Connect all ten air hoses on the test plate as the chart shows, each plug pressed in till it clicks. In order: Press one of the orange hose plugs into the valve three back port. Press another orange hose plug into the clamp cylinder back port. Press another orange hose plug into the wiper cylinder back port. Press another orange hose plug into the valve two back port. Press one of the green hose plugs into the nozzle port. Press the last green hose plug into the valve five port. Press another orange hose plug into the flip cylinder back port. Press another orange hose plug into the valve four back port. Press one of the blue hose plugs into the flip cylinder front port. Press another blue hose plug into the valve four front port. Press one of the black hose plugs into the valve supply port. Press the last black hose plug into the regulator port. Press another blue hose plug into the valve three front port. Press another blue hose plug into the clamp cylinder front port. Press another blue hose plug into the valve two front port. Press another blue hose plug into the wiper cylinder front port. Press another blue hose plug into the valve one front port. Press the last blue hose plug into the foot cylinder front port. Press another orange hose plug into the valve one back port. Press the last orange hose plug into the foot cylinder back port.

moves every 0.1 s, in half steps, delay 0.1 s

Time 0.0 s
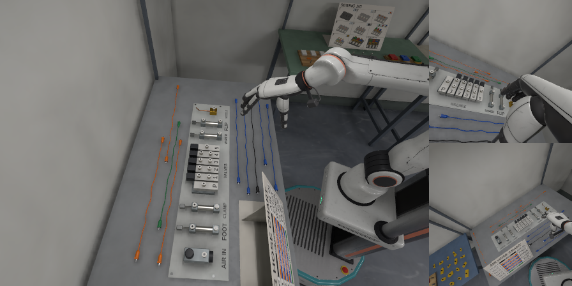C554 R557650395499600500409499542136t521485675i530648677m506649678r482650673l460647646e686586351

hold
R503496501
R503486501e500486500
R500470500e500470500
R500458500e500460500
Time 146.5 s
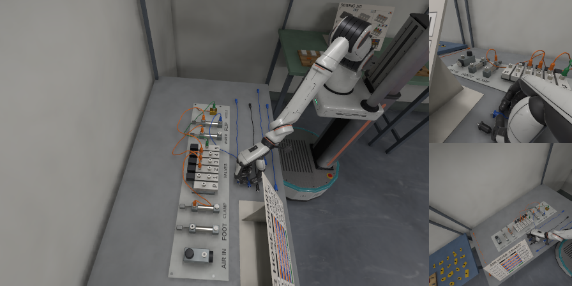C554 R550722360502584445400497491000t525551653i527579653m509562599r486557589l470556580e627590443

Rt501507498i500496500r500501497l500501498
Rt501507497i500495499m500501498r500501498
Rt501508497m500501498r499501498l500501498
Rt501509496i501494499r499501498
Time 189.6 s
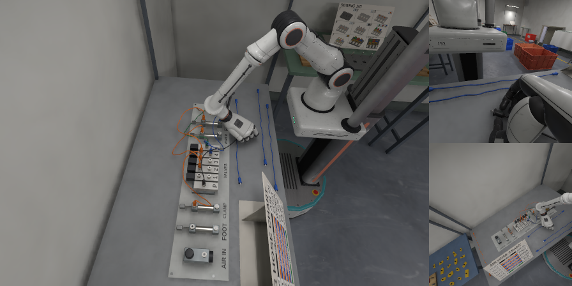C554 R557725439529588538579500439010t526543654i525586656m509562605r486557594l469555585e570590443

Rt499503501i500496501
Rt499504501i501496501
Ri501496501
Rt498504500i500495500
Rt498504500i500495500
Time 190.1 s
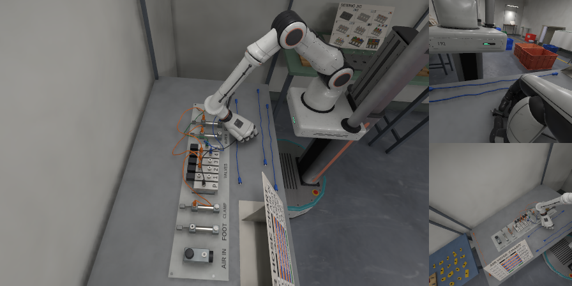C554 R556725439529588538579500439003t526547654i526581657m509562605r486557594l469555585e570590443

Rt499499500i499500500
Rt500504498i501496497m500500499r500500498l501501499
R504498502t500510496i502491495m500500495r500500496l501501496
R502468502t501514494i503487493r500500496
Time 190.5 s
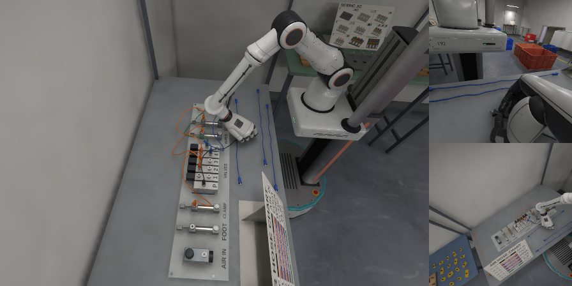C554 R557725439529588538579500439001t526548654i526579656m509562604r486557593l470556584e570590443

R500432500498502504500t501511495i502490495m500500495r500500496l501501496
R495404490489508513500t501510496i501490496m500500496r500500496l501501496
R491390482481514521500t501513495i501489495m500500496r500500496
R483390471473516527500t502514494i502487493m500500496r500501496l500501497
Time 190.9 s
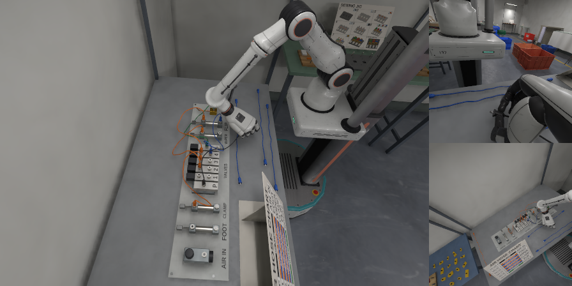C554 R555710437524592532577502436000t525550654i527577656m509562598r486557588l470557579e583574447

R476394457468518532500m500500496r500501496l500501497
R471398440464516536500t502515493i502486492m500500496r500501496l500501497
R468404426462514538500i502486493m500500496r500501496l500501497
R464416416464510538500
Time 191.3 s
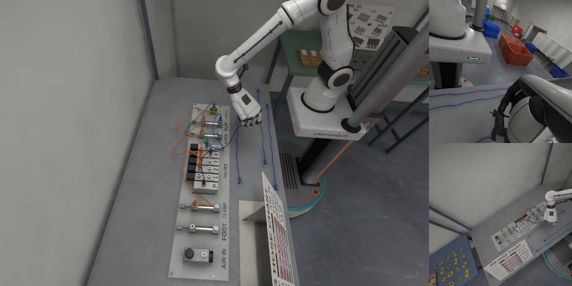C554 R549688424500600507568505427000t525550654i526577656m509562593r486558583l470558575e605559452

R460426410466506534500m500501497r499502498l500501498
R459434402464504532500
R459440398466502532500
R459448394468502530500m500501499r500502498
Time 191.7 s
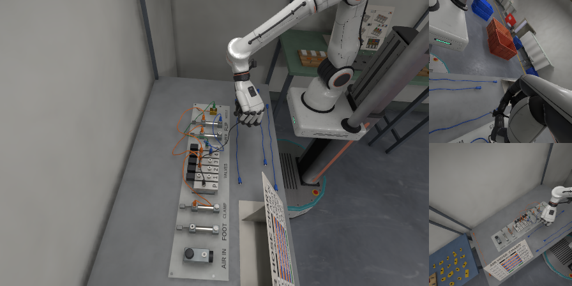C554 R539672403475595484564504423000t525550654i528577656m509563589r486559581l469559573e617554452

R459452390469500526500
R460458386471498525500
R462464386473498525500
R464472386475500521500
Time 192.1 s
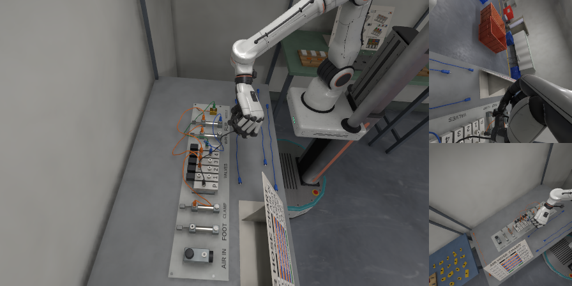C554 R528662378457584466563501423000t525550654i528577656m509564589r486561579l469559572e616555449

R464476380477500521500
R466484380479498519500
R466488380479498517500
R468496382481498515500
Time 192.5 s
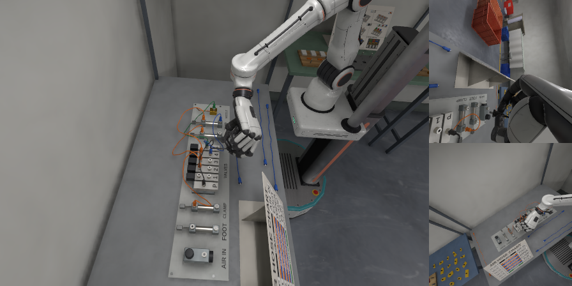C554 R520657351447572455564499423000t525550654i528577656m509564589r486561579l469559572e609559441

R468502380483498515500
R470510382485498515500
R470518380485498513500t503516493
R472530380487498511500
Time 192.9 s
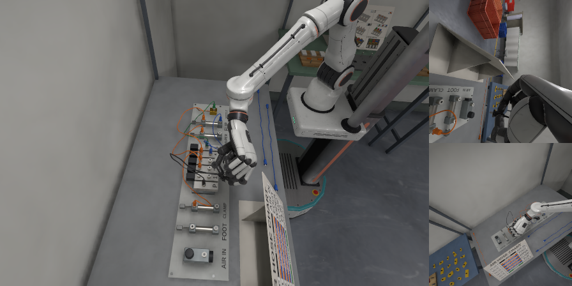C554 R512658324441562448565497424000t525550654i528577656m509564589r486561579l469559572e600567428

R472538384487498511500
R474548389490498509500
R475560395490496507500
R478576411492496508500
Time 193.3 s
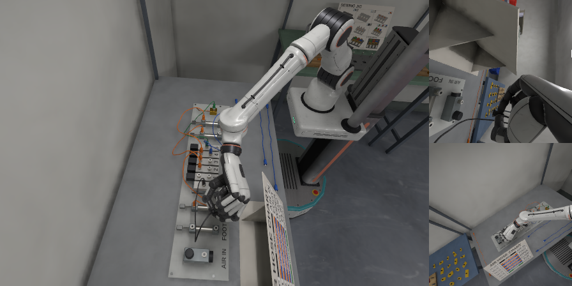C554 R505667298439555444566497425000t525550655i528577657m509564589r486561579l469559572e590583413

R482594423
R489598445
R494594470496500500500
R499580488
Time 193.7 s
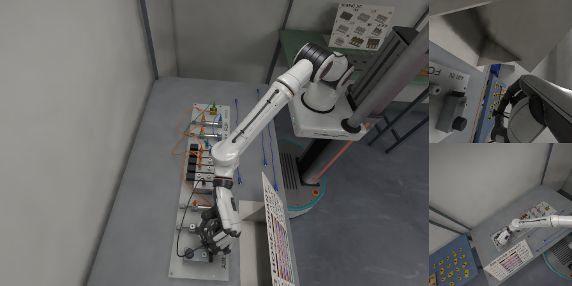C554 R500687283438553442567497426000t525550655i528577657m509564589r486561579l469559572e583602403

R502560496
R504534500
Rt503513494i501489494
R502498502t503508497i500494497
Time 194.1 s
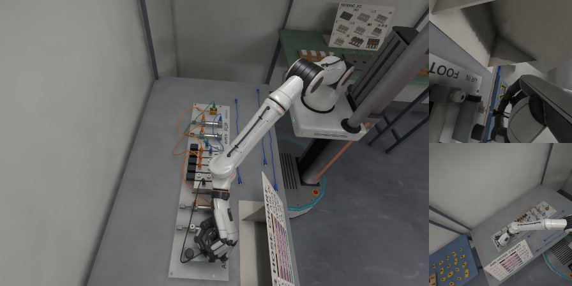C554 R500698282438552441567496426000t525550655i528577657m509564589r486561579l469559572e581608402

hold
Rt502508497i500494497
R502498502
hold
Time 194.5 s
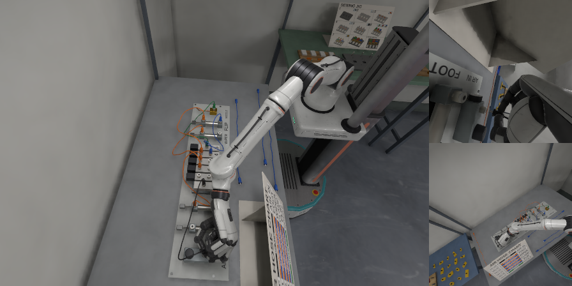C554 R500698282438552441567495426000t527550655i526578657m509564589r486561579l469559572e581608402

R502498504
hold
hold
hold
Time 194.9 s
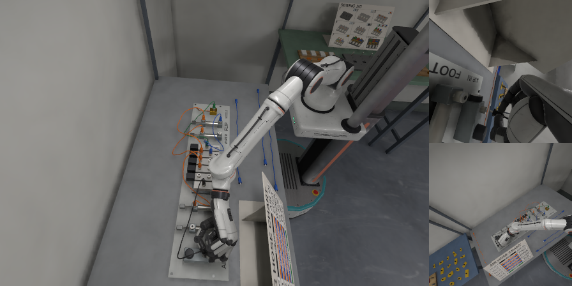C554 R500698282438552441567495426000t527550655i526578657m509564589r486561579l469559572e581608402

R506502502499500512500
R508508502499500520500
R508510500499500516500t501508496
R504508502
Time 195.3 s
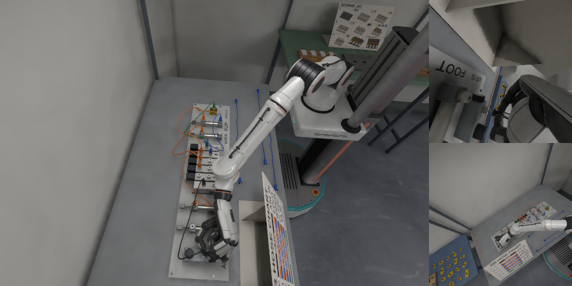C554 R501700282434546441567502426000t527550655i526578657m509564589r486561579l469559572e582607401

R502510504
R502510502t500507497
Rt500508497i501493496
Rt501509496i502491495
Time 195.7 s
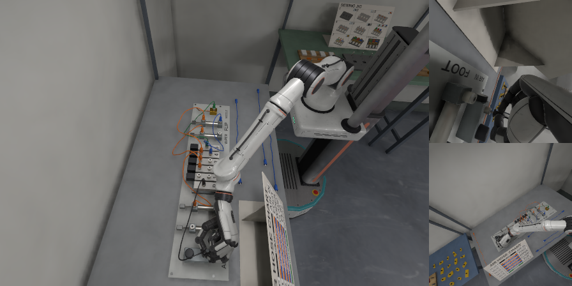C554 R501701282433545441567502426000t526550654i526578657m509564589r486561579l469559572e582608401

Rt502511495i502490494
Rt502512494i502489494
R502504504500500498500t502516492i503485492m500500501r499500500
R500506506492500494500t504524487i505478486
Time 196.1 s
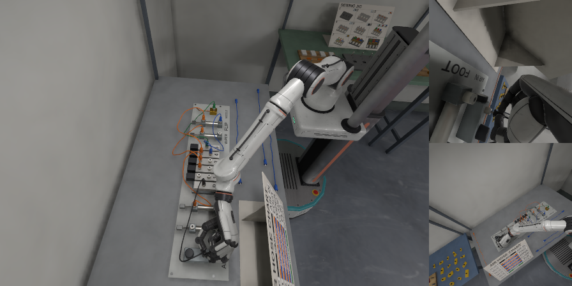C554 R501701282434546441567502426000t526550654i526577657m509564589r486561579l469559572e582608401

R499510510487500487500
R499514510t504525486i505477485
R504520506
R504524504i505476485
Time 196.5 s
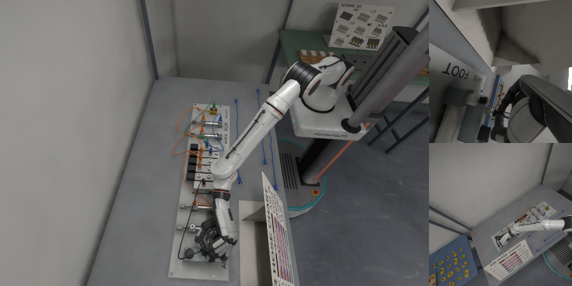C554 R501702283436545438567494426000t526551654i526578657m509564589r485561580l469559572e580611401

R504526504500500498500
hold
Rt503524487i505476484
R504516504
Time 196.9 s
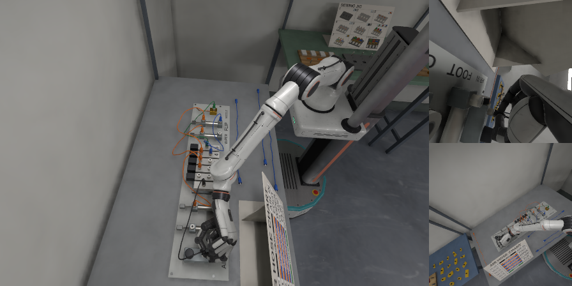C554 R501703283436545438567493426000t525551654i526578657m509564589r485561580l469559572e580612401

hold
hold
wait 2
R502504506t502515493i503484491
R504494506t500503499i500497499
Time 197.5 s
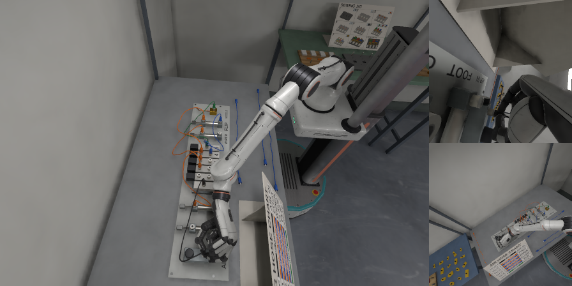C554 R501704283436545438567493426000t524551654i526578657m509564589r485561580l469559572e580612401

R504490506t500499500i500501500
R506488508t500498500i500502500
R511480515t500497499i500502499
R521472521t500496500i500502499
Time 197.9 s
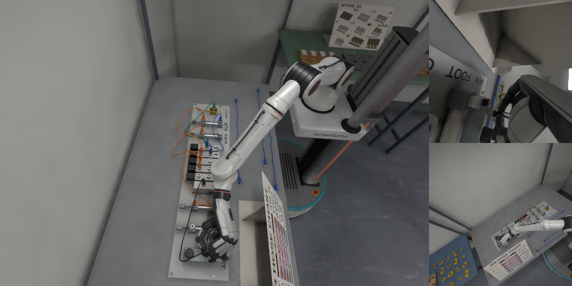C554 R502702284436546438567493426001t524550655i526580658m509564589r485561580l469559572e581608402

R529462529t500493500i499508499m500499505r500499502l501498503
R533458530t500496500m500499508r500499505l500499505
R521472519t500499500m500499508r500498505l501497508
R510490506m500500508r500498509
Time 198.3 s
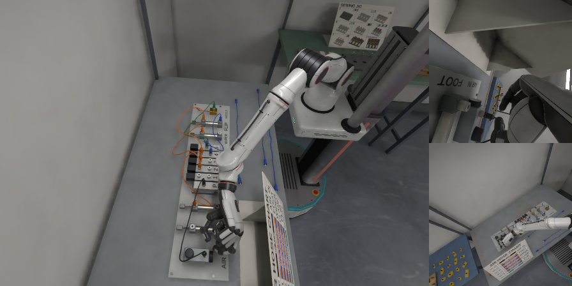C554 R507695289436545438567493426010t524544654i525588657m509563596r485560583l469558576e584598405

R502500502m500499507l500500504
Rm500500503r500501505l501500502
R502496502m500500503r500500503l501500502
Rm500500503r500500503l501500502
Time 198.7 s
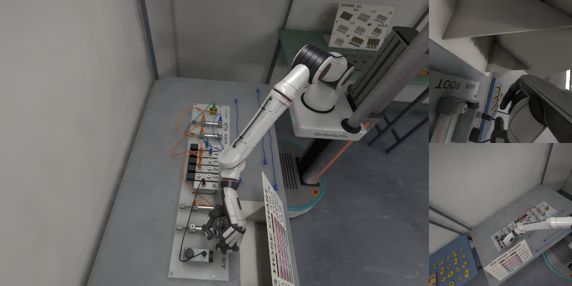C554 R507695290436546438567493426009t524545654i525589657m509562602r486558591l469557582e584598405

R502496500m500500503r500499502l500500502
Rl500499502
Rr500499501l501499501
R502496502l501499501
